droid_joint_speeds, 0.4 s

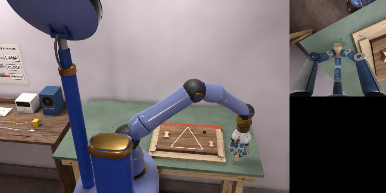R joints 72 50 9 78 -9 52 -95, 290 -509 61, 1 0 -100, 82 57 0, 9, tips 0 -13 145, 11 7 146, -10 6 145. Torso joints 586. Base. Camera -867 -246 1051, 85 15 -50, 16 -99 -3

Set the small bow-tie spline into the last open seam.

[0.00, -0.10, 0.03, 0.10, 0.01, -0.04, -0.02, 0.92, 0.000, 0.000, 0.000, 0.000, 0.000, 0.000, 0.000, 0.000, 0.000, 0.000, 0.000, 0.000, 0.000]
